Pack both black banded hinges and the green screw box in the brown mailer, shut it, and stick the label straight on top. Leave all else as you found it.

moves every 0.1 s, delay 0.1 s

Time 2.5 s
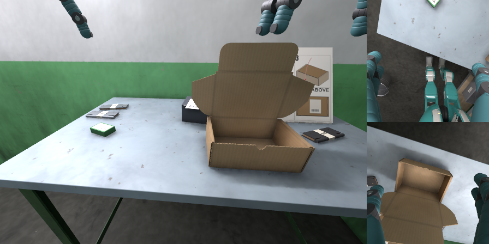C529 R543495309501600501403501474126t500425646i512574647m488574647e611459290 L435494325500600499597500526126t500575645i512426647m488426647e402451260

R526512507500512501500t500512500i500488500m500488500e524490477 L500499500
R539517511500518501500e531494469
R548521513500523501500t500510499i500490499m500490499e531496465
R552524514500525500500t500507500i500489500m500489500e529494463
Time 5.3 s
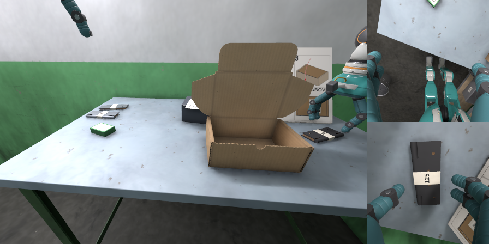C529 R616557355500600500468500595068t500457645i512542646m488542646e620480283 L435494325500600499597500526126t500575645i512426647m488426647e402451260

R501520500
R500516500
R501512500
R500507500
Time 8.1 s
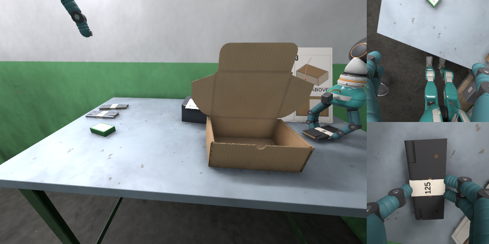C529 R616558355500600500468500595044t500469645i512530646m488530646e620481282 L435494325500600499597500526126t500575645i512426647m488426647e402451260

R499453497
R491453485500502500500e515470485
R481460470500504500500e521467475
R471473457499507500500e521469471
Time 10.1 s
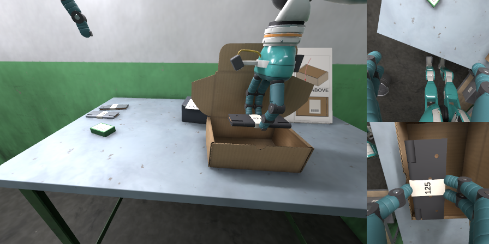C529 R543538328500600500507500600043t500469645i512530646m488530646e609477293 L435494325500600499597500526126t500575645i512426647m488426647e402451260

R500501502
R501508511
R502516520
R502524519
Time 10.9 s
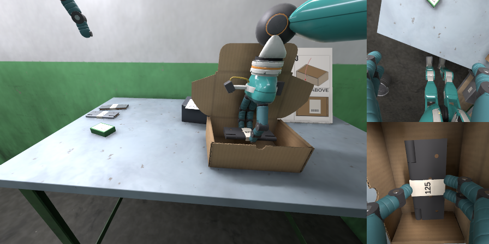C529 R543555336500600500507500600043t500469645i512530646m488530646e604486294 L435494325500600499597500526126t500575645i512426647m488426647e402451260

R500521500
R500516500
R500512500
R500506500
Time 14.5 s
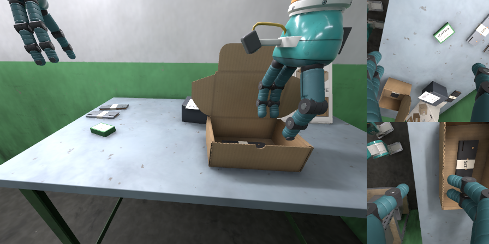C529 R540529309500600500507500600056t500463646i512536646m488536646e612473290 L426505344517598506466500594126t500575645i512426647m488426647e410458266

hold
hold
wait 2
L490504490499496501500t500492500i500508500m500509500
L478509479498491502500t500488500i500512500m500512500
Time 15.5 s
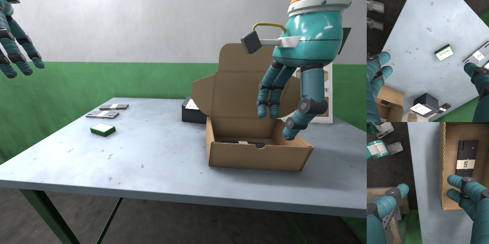C529 R540529309500600500507500600056t500463646i512536646m488536646e613473290 L414511331511599506448501586105t500562646i512440647m488440647e393459255

L459518458496482504500t500494500i500511500m500511500
L459518459497482504500t500493500i500511500m500510500
L460517460497483503500t500492500i500504500m500504500
L462516463497484503500t500492500i500504500m500504500
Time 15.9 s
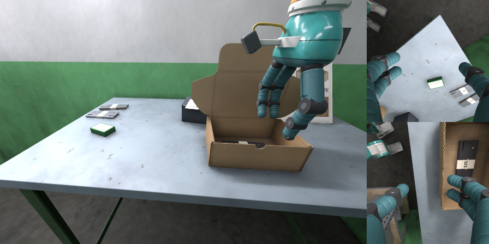C529 R540529309500600500507500600056t500463646i512536646m488536646e612473290 L396519313504600503427501569083t500554646i512454647m488454647e379460237

L470512471497487502500t500492500
L480509480498491502500t500496500i500507500m500507500
L490504490t500501500i500501500m500501500
Lt500502500i500501500m500501500
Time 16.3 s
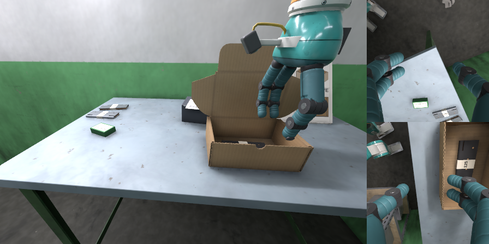C529 R540529309500600500507500600056t500463646i512536646m488536646e613473290 L383524299500600500415500553069t500545646i512458647m488458647e373460225

Lt500489499i500507499m500507499
L501500501t500498500i500499500m500499500
Lt500499500i500497500m500497500
Lt500503500
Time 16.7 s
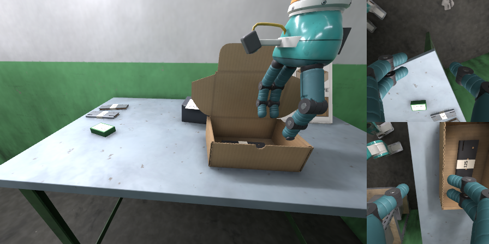C529 R540529309500600500507500600056t500463646i512536646m488536646e612473290 L382525299500600500415500553063t500541646i512461647m488461647e373460225

hold
B501500498
B502502492
B505504482
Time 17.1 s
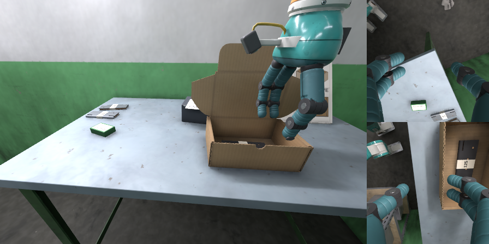C529 R540529309500600500507500600056t500463646i512536646m488536646e612473290 L382524299500600500415500553068t500543646i512458647m488458647e373460225

B508506473
B511507464
B513508456
B516510448
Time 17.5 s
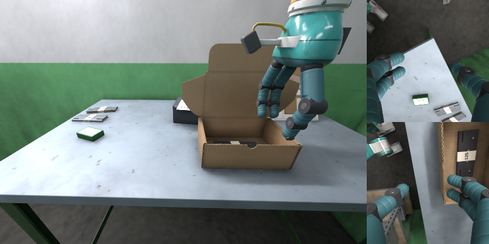C529 R540529309500600500507500600056t500463646i512536646m488536646e613473289 L382525299500600500415500553068t500543646i512458647m488458647e373460228

B518512441
B520513435
B522513429
B523514425
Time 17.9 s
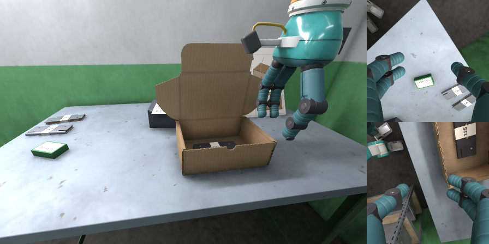C529 R540529309500600500507500600056t500463646i512536646m488536646e613473290 L382524299500600500415500553068t500543646i512458647m488458647e373460225

B524515421
B524515419
B525515419
B525515419
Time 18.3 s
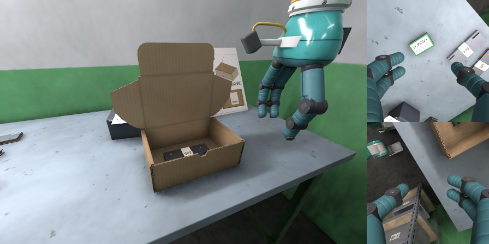C529 R540529309500600500507500600056t500463646i512536646m488536646e613473290 L382525299500600500415500553068t500543646i512458647m488458647e373460225

B525515420
B524514422
B523514425
B521513430
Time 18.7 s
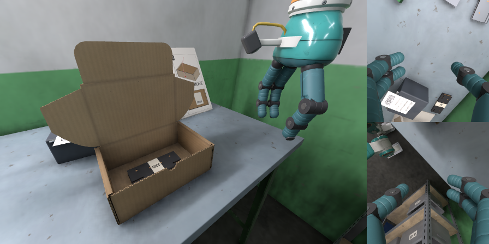C529 R540529309500600500507500600056t500463646i512536646m488536646e613473290 L382525299500600500415500553068t500543646i512458647m488458647e373460225

B519512435
B517511441
B515510449
B513509456
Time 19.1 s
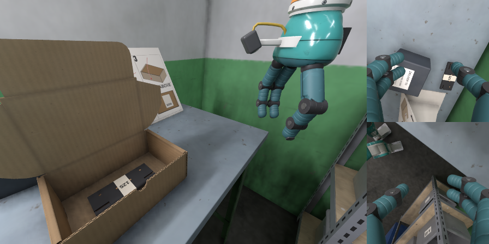C529 R540529309500600500507500600056t500463646i512536646m488536646e613473290 L382525299500600500415500553068t500543646i512458647m488458647e373460225

B511508464
B508506473
B505504482
B503501491
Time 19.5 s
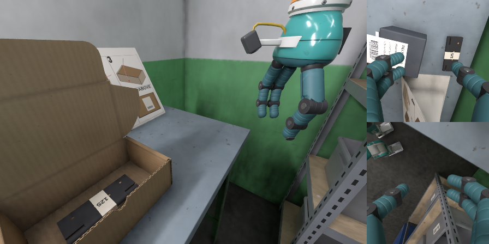C529 R540529309500600500507500600056t500463646i512536646m488536646e613473290 L382525299500600500415500553068t500543646i512458647m488458647e373460225

hold
hold
hold
hold
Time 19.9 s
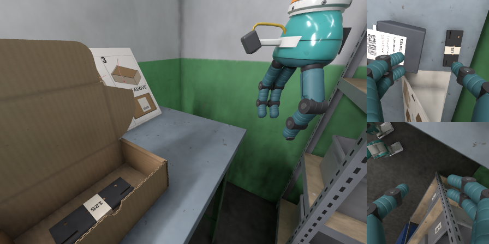C529 R540529309500600500507500600056t500463646i512536646m488536646e612473290 L382524299500600500415500553068t500543646i512458647m488458647e373460225

hold
hold
L490508508
L480517516500499500500
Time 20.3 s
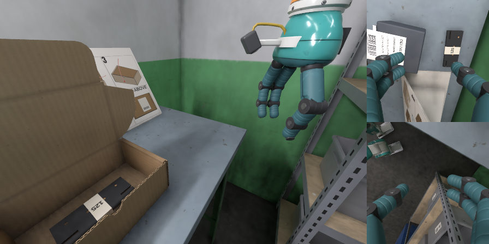C529 R540529309500600500507500600056t500463646i512536646m488536646e612473290 L382525299500600500415500553068t500543646i512458647m488458647e373461226

L471526523
L467528526500499500500
L473524521
L482516514
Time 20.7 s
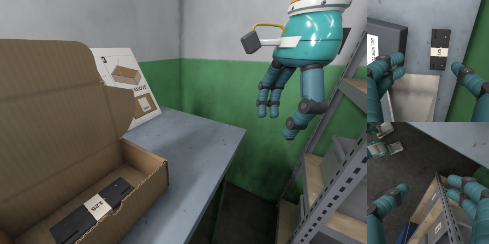C529 R540529309501600500507500600056t500463646i512536646m488536646e612473290 L371534308501600500414501552068t500543646i512458647m488458647e376467234

L490508507
hold
hold
hold
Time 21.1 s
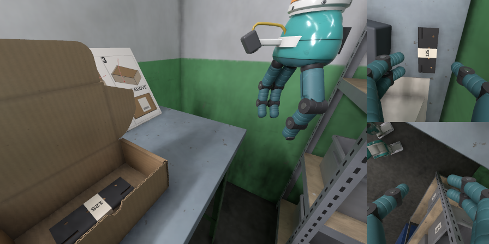C529 R540529309500600500507500600056t500463646i512536646m488536646e612473290 L365538311500600500414500552068t500543646i512458647m488458647e379470239

L502512504
L504525507
L505534509
L504535509
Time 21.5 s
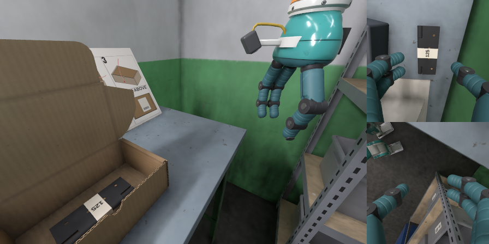C529 R540529309500600500507500600056t500463646i512536646m488536646e612473290 L366544313500600500414500552068t500543646i512458647m488458647e380473241

L503533506
L502528503
L501523501
L500519500
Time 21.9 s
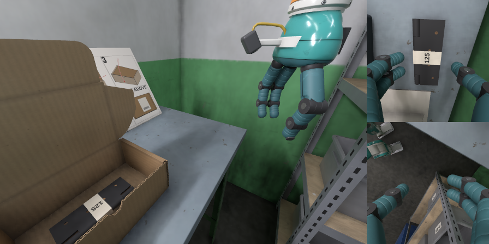C529 R540529309500600500507500600056t500463646i512536646m488536646e612473290 L368559315500600500414500552068t500543646i512458647m488458647e385482245

L500516500
L500512500
L500506500
hold
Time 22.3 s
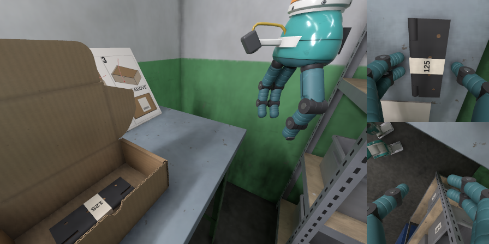C529 R540529309500600500507500600056t500463646i512536646m488536646e612473290 L367564315500600500414500552068t500543646i512458647m488458647e386485246

hold
hold
L500501500t500496500i500504500m500504500
L500499500t500488500i500512500m500512500
Li500512500m500512500
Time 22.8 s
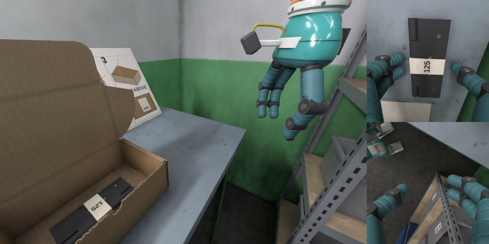C529 R540529309500600500507500600056t500463646i512536646m488536646e612473290 L368564315500600500414500552064t500541646i512460646m488460647e386485246

Lt500489500i500512500m500511500
Lt500489498i500508499m500508499
Lt500479493i500515496m500515496
Lt500471488i500521493m500521493
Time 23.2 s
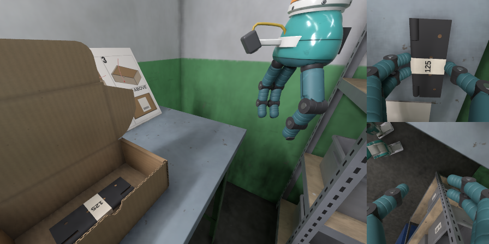C529 R540529309500600500507500600056t500463646i512536646m488536646e612473290 L368564315500600500414500552045t500532646i512469647m488469647e386485246

Lt500473490i500520494m500520494
Lt500472489i500524493m500524493
hold
hold
R499496506500498502500 L500488500
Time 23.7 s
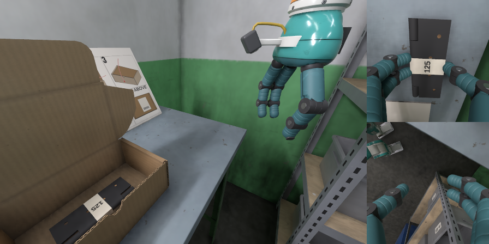C529 R540529309500600500507500600056t500463646i512536646m488536646e612473290 L368564315500600500414500552043t500530645i512469646m488469646e386485246

R498491514500497505500 L500475500
R496486521499495507500 L500464500
R496483526499493508500 L501460499500501500500
R494481530499492510500 L503455497500505500500
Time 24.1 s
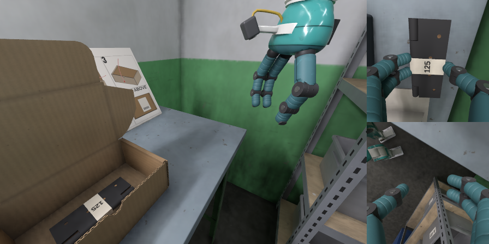C529 R539525316493600499501501600056t500463646i512536646m488536646e613472290 L368553315500600500415500552043t500530645i512469646m488469646e384480244

R494479532500492511500 L506454493499510500500
R494479533500492511500 L511462487499516500500
R494478533500492511500 L514472484500521500500
R494479532499492511500 L515480482500523500500
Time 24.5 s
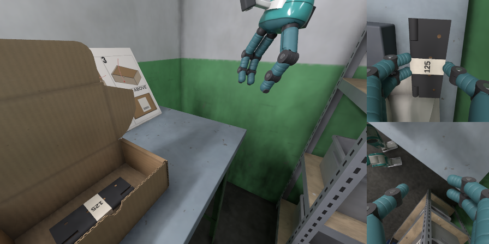C529 R535515332476597495487502599056t500463646i512536646m488536646e610471292 L372535310499600500429500570043t500530645i512469646m488469646e378468236

R494480532500492510500 L515482483500524500500
R495482529500493509500 L515483483499525500500
R496485523500494508500 L515484483499524500500
R497489517500496506500 L514486484500521499500
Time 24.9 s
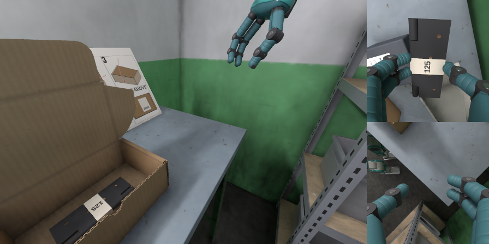C529 R533507343465593491477501597056t500463646i512536646m488536646e605472296 L378529304499600500455500589043t500530645i512469646m488469646e375464230

R498493511500497503500 L511488487500517499500
L506493492500510500500
R500499502
hold
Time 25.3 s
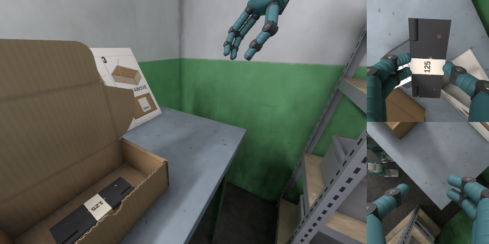C529 R532505347461591489474500596056t500463646i512536646m488536646e601471298 L382525300500600501474499597043t500530645i512469646m488469646e373462225

hold
B500500501
B498498510
B495494526
R500500499500500501500 B492491544
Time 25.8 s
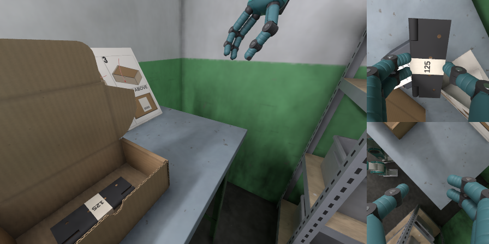C529 R532505347461592489474500596056t500463646i512536646m488536646e600471299 L382525300500600500474500597043t500530645i512469646m488469646e373462223

L501498499500500500500 B489488556
B488487563
B489487562
B490489555
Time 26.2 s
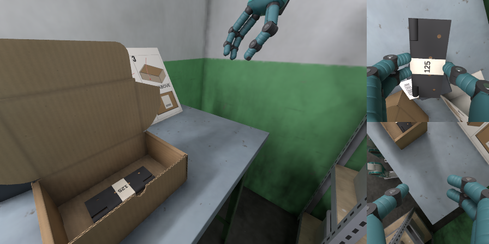C529 R532505347460591489474500596056t500463646i512536646m488536646e601472298 L382525300500600500474500596043t500530645i512469646m488469646e373462225

B492491543
B495495526
B498497511
B498496506
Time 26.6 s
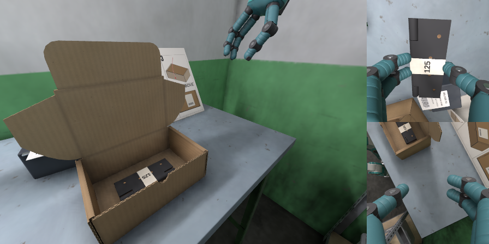C529 R532505347460591489474500596056t500463646i512536646m488536646e600472298 L382525300500600500474500596043t500530645i512469646m488469646e373462225

B496490512
B492483523
B489478531
B486473537
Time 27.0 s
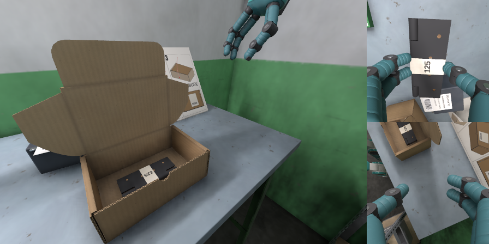C529 R532505347461591489474500596056t500463646i512536646m488536646e601471298 L382525300500600500474500597043t500530645i512469646m488469646e374462223

B485469542
L501499500 B484466547
B483464549
Lt500473490 B482463550
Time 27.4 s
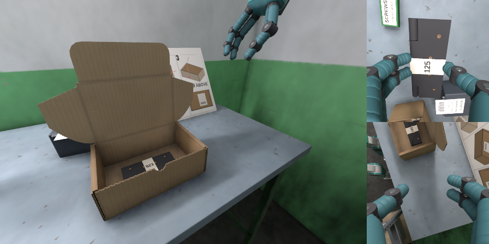C529 R532505347461591489474500596056t500463646i512536646m488536646e601472299 L382525300500600500474500596043t500530645i512469646m488469646e375462222

B483465548
B484466546
B486469543
B487473538
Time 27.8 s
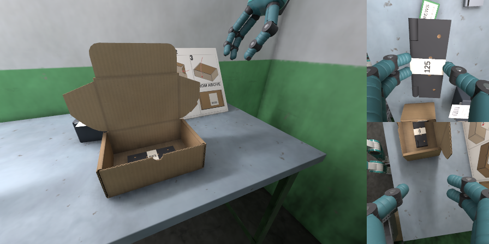C529 R532505347461591489474500596056t500463646i512536646m488536646e601472299 L382525300500600500474500596043t500530645i512469646m488469646e374462223

B489477532
B491482524
B494488517
B497495508
